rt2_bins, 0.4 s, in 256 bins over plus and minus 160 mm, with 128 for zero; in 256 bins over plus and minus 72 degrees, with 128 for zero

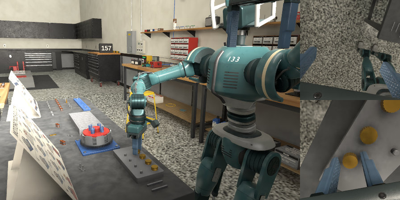R 458 -102 918, 1 -1 -100, 70 71 0, 36. L 435 408 1360, 0 0 -100, 0 -100 0, 110. Base. Camera 836 738 1355, -45 -86 -23, -89 46 1

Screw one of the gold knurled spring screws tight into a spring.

0 128 128 127 129 128 128 255 128 128 128 128 128 128 0 128 128 128
